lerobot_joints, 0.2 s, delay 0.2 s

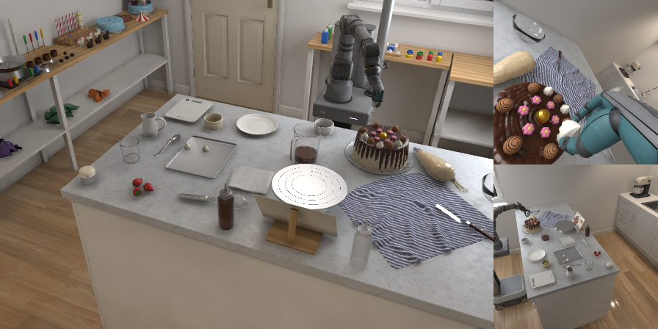R joints -9 9 20 88 -1 46 -4, 488 242 247, 0 0 -100, 85 53 0, 13, tips 12 22 105, 13 58 105, 6 36 55. Torso joints 576. Base. Camera 2343 427 1162, -76 -31 -57, -39 92 1
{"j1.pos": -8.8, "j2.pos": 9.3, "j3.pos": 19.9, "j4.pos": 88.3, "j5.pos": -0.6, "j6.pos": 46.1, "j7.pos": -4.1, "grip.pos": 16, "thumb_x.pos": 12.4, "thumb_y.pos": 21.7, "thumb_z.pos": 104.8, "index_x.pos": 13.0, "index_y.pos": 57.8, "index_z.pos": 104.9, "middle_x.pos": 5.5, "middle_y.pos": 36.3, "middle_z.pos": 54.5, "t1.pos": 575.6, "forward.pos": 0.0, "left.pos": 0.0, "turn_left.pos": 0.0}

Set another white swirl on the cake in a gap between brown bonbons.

{"j1.pos": -8.9, "j2.pos": 9.3, "j3.pos": 19.9, "j4.pos": 88.2, "j5.pos": -0.7, "j6.pos": 46.1, "j7.pos": -3.9, "grip.pos": 0, "thumb_x.pos": 13.6, "thumb_y.pos": 29.7, "thumb_z.pos": 102.5, "index_x.pos": 13.8, "index_y.pos": 50.7, "index_z.pos": 103.2, "middle_x.pos": 5.5, "middle_y.pos": 36.3, "middle_z.pos": 54.4, "t1.pos": 575.6, "forward.pos": -1.0, "left.pos": 11.1, "turn_left.pos": 0.0}
